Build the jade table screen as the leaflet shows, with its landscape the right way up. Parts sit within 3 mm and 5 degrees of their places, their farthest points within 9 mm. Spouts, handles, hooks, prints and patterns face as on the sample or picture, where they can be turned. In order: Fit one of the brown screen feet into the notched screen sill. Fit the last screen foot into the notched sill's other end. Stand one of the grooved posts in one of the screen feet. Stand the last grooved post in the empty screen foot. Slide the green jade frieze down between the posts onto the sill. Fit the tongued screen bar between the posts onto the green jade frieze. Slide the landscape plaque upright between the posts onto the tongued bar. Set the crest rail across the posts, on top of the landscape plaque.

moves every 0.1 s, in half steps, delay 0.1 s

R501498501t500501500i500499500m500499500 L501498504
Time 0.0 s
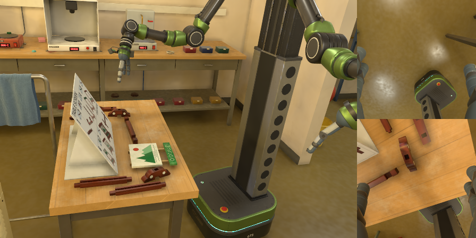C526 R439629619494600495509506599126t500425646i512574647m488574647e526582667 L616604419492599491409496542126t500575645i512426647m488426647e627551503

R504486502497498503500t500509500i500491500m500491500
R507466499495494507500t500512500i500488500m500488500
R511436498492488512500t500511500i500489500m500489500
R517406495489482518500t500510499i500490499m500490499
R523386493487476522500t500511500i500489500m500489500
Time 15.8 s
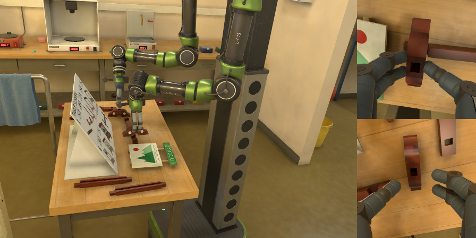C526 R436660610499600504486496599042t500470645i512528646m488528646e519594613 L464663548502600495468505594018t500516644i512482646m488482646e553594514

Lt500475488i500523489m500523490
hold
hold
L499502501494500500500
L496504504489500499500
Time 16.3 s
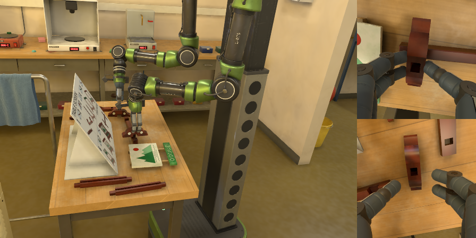C526 R436660610499600504486496599042t500470645i512528646m488528646e519594613 L464664549501600496468504595018t500517644i512482646m488482646e552594514

L494504505489500499500
hold
hold
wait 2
L503500497501498499500
L503504497
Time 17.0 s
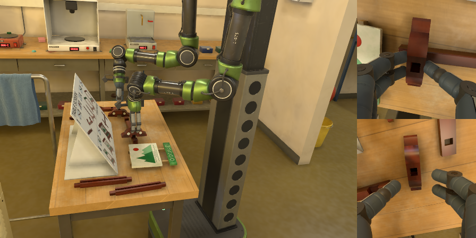C526 R436660610499600504486496599042t500470645i512528646m488528646e519594613 L463665549502600491468509594018t500517644i512482646m488482646e549594515

L503510497501498499500
L503518500
L503520500
L503522500
L503522500
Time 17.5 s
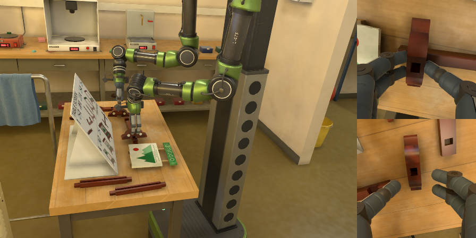C526 R436660610499600504486496599042t500470645i512528646m488528646e519594613 L463667549503600491467509594018t500517644i512482646m488482646e549594515

L501524499
L503522497
L504522499
L504520499
L504520499
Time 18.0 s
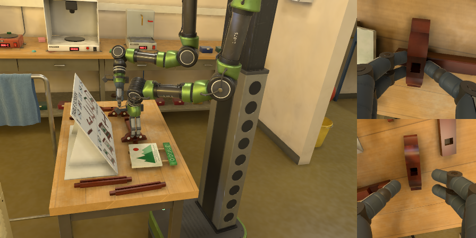C526 R436660610499600504486496599042t500470645i512528646m488528646e519594613 L463671549503600492467509594017t500516644i512482646m488482646e548594515

Lt500476490i500524490
L504520496t500474487i500523491m500522491
L504520496
hold
hold
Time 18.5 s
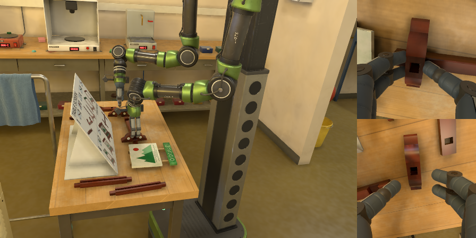C526 R437660610499600504486496599042t500470645i512528646m488528646e519594613 L463671549502600492467508594017t500515643i512481646m488481646e548594515

L504510499t500487495i500512496m500512496
L504502499500500500500t500501500i500501500m500501500
L503500500t500502500i500499500m500499500
L503498500t500503500i500498500m500498500
L503488500t500504500i500497500m500497500
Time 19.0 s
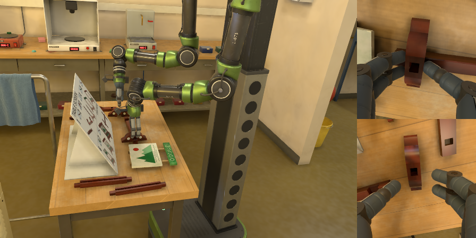C526 R436660610499600504486496599042t500470645i512528646m488528646e519594613 L463671549502600493467508594021t500517643i512478647m488478646e548594515

L503476503t500507501i500495500m500495500
L499472511t500508502
L496476522t500507502
L491488529
L490500531
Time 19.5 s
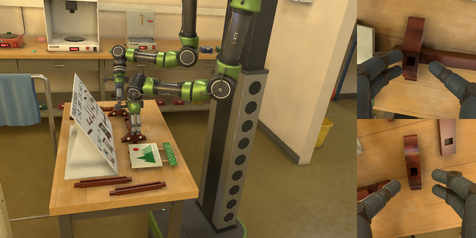C526 R436660610499600504486496599042t500470645i512528646m488528646e519594613 L462667552502600492467508594036t500526645i512473647m488473647e548594515

L495512521t500502500
L498516513
L503518503
L503520500
L503522497
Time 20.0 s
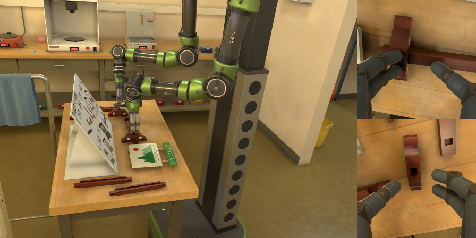C526 R436660610499600504486496599042t500470645i512528646m488528646e519594613 L461668555502600492467508594039t500528645i512473646m488472646e545594516

L503528497
L503532497m500502501
L503536497
Li500502502m500503502
L503532497504502502500m500504503
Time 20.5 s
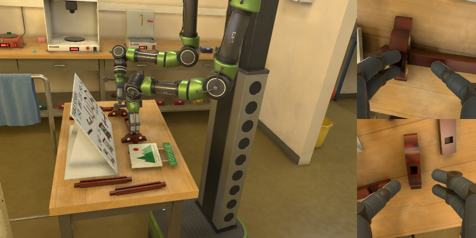C526 R437659610499600504486496599042t500470645i512528646m488528646e519594613 L460669555503599490466510594040t500528645i512471645m488471645e544594517

L504520496i500503503
L504504496
L504494496i500503503m500505503
L503486497i500503502
L503486500
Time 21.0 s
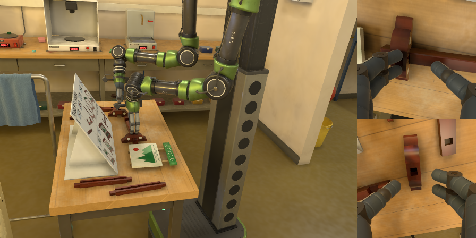C526 R436660610499600504486496599042t500470645i512528646m488528646e519594613 L461668555503599490467510594038t500528645i512473648m488473648e545594517

Li500500499m500501499
L506494500i500499498m500498498
Li500498498
hold
R501498499 L501498499
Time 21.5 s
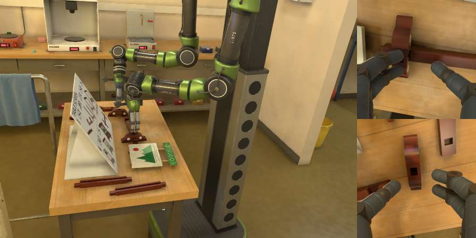C526 R436660610499600504486496599042t500470645i512528646m488528646e519594613 L461666555502600492467508594037t500528645i512474647m488474647e546594516

R501492499 L502486496
R501488499 L505472490
R503494500 L513464472
R503504500 L521466454
L530470438
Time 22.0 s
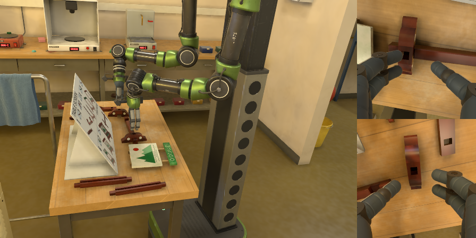C526 R436659610499600504486496599042t500470645i512528646m488528646e519594613 L462662553502600492467508594038t500528645i512473646m488473646e548594515

R501504499 L534472430
L530476435
L523480450
L514488471
hold
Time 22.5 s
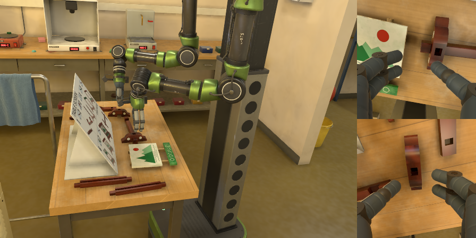C526 R436659610499600504486496599042t500470645i512528646m488528646e519594613 L467657540502600493467508594038t500528645i512473646m488473646e556594513

hold
hold
R503512500t500503500i500498500m500498500
R501524499t500505499i500496499m500496499
R501538499t500502500i500498500m500498500
R501546499t500505498i500496499m500496499
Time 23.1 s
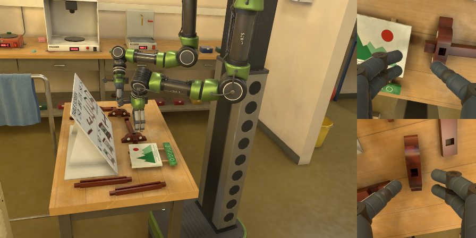C526 R436661610500600504486496599038t500472645i512527646m488527646e519594613 L468657539502600492467508594038t500528645i512473646m488473646e557594513

R503548500t500499500i500501500m500501500
R503544500500500500500t500499501i500501501m500500501
R503530500i500501501m500501501
hold
hold
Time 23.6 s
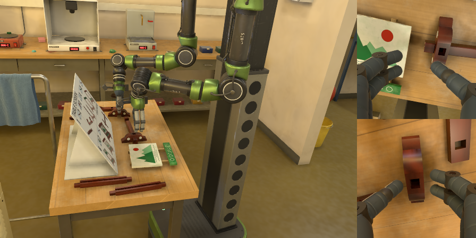C526 R436671610500600504486496599036t500473645i512526647m488526647e517594613 L468657539502600492467508594038t500528645i512473646m488473646e557594513

hold
hold
Rt500506500i500495500m500495500 L504502478t500499500i500501500m500501500
L504504453t500492499i500506499m500506499
Rt500506500i500495500m500495500 L504508418t500498500i500501500m500502500
R501498499t500506500i500495500m500495500 L504510397499498501500t500491498i500507499m500507499
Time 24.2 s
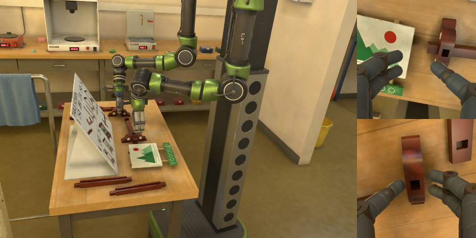C526 R436671610500600504486496599029t500477646i512523647m488523647e517594613 L468657536502600492467508594035t500526645i512474646m488475646e558594513

Rt500506500i500495500m500495500 L505512380t500502501i500499501m500499501
Rt500506500i500495500m500495500 L506514371497498500500t500502501
Rt500506498i500496499m500496499 L506514369
Rt500517492i500487495m500487495 L504514367499500499500i500499500
Rt500526486i500479491m500479491 L504514367500500500500m500499500
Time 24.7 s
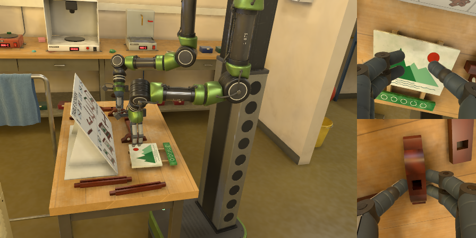C526 R436671609500600504486496599021t500481646i512519647m488519647e517594613 L468660512502600492466508594032t500525645i512476647m488476647e558594514

R501496501t500528484i500477489m500477489 L503514366501500499500
R501478501t500527485i500476489m500476489 L504514367503500500500
R504458499t500527486 L504514367
R514448485500496500500 L504514370503502500500
R527448470501490499500 L505512374503502500500
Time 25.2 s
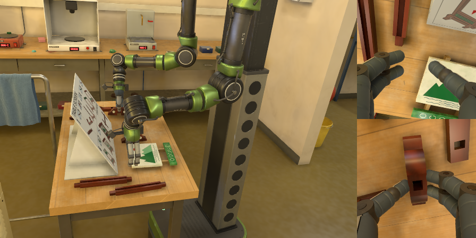C526 R436668610500600504486496599018t500484644i512519647m488519647e518594613 L469663483502600494466506594033t500525645i512476647m488475647e549594510

R542454449501484499500 L506510393503502500500
R553462431501480499500 L506506417
R558482421499478499500 L504504451
R553500421499478499500 L503500479500500500500
R539520436497484500500
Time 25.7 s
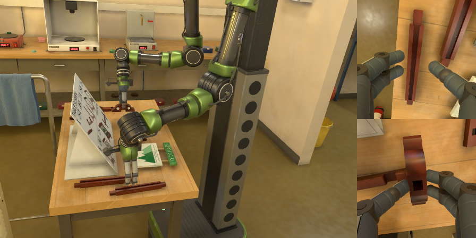C526 R444659599500600505476495597018t500484644i512519647m488519647e526593615 L469665462501600497467504594033t500525645i512476647m488475647e540593501

R525528456499490501500 L500498500
R513524478
R506512492
hold
hold
